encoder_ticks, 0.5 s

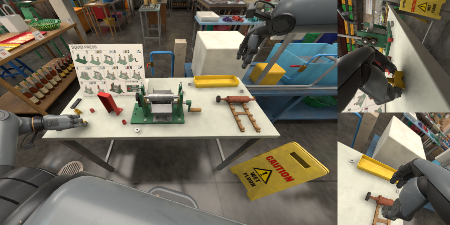R joints 134 72 -116 111 94 -58 63, 611 -151 1110, 0 0 -100, 100 0 0, 52, tips 17 12 123, 27 81 125, 6 81 125, -16 81 121. L joints -29 37 51 104 109 -87 -114, 341 549 820, 68 -1 -74, -22 95 -21, 10, tips 16 -28 122, 25 -64 125, 6 -45 64, -14 -43 56. Torso joints 560. Base. Head 14 50. Camera 125 19 1311, 62 16 -77, 25 -97 0
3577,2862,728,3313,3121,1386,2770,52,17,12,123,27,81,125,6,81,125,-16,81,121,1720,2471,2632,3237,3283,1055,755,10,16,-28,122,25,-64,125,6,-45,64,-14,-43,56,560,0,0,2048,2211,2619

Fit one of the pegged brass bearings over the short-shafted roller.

3578,2863,728,3314,3121,1386,2770,53,17,12,123,27,81,125,6,81,125,-16,81,120,1709,2471,2653,3256,3293,1051,774,12,16,-26,122,25,-66,125,6,-45,63,-13,-43,56,560,0,0,2048,2211,2619
